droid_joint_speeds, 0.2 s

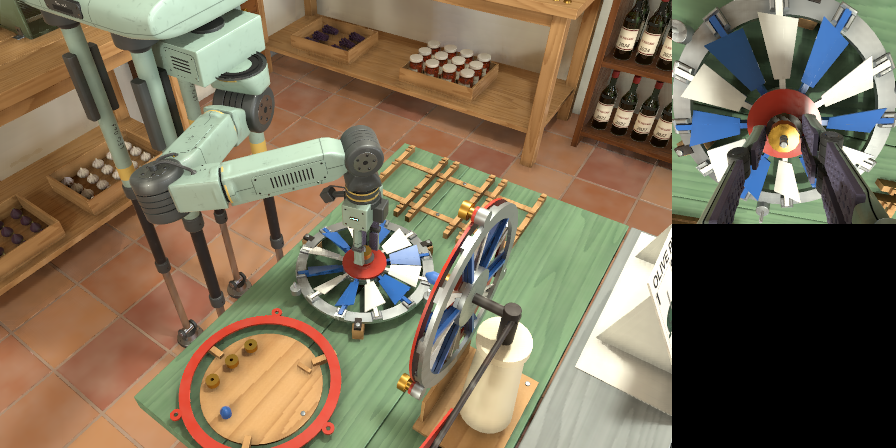R joints 77 96 -78 120 -80 97 -147, 623 -118 85, 1 0 -100, -18 98 0, 38. Torso joints 617. Base. Camera 1052 -776 907, -44 58 -69, 82 56 -5

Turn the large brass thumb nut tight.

[0.00, -0.05, 0.04, -0.01, 0.00, 0.04, -0.59, 0.83, 0.000, 0.000, 0.000, 0.00]
